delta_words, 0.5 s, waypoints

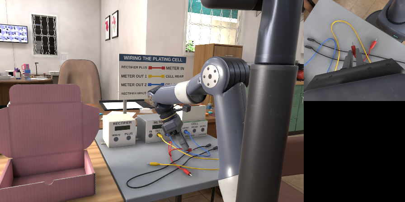R 141 322 816, 50 86 -13, -25 0 -97, 12. Base. Camera 396, 1 18 98, 100 -3 0

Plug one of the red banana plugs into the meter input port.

R left 30 down 1 away 45 ccw 36 close 12
